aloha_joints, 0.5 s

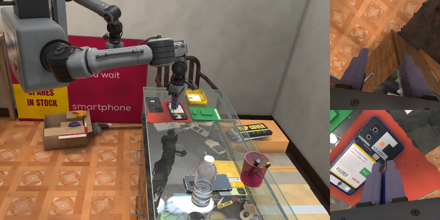R joints 107 36 -118 88 -73 14 17, 549 -259 1019, 1 0 -100, -83 -55 0, 9. L joints 122 42 -126 109 -69 18 63, 475 252 1062, 0 -1 -100, 100 0 0, 50. Torso joints 460. Base. Camera -258 -1244 1723, 52 69 -50, 82 -56 9
[2.131, 0.725, -2.208, 1.901, -1.202, 0.312, 1.104, 0.53, 1.873, 0.631, -2.056, 1.538, -1.272, 0.249, 0.299, 0.10, 0.460, 0.000, 0.000, 0.000]

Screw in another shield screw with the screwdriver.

[2.132, 0.726, -2.208, 1.901, -1.203, 0.314, 1.103, 0.53, 1.856, 0.642, -2.029, 1.543, -1.290, 0.234, 1.491, 0.00, 0.459, 0.000, 0.000, 0.000]
